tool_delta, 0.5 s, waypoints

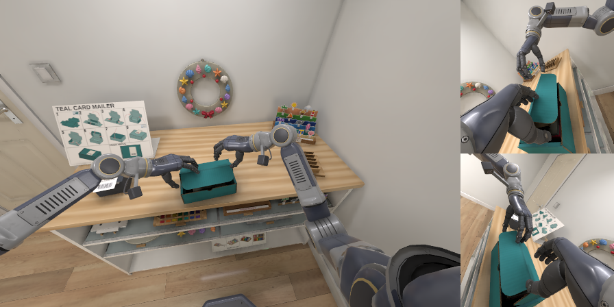R -19 425 429, -36 93 10, -87 -37 32, 49, tips 15 16 124, 21 79 125, 4 80 125, -12 79 122, -28 83 109. L -165 461 376, 29 94 20, -78 35 -52, 75, tips 15 -6 126, 22 -96 126, 3 -97 126, -12 -97 121, -27 -95 107. Base. Camera 1430, 0 67 74, 100 0 0

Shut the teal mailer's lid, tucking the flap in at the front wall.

R500500500500500500474t501518497i500490499m500494499r500500500l500498500 L500500500500500500509t500509499i498499499m501502499r500500500l500498500 B500500500
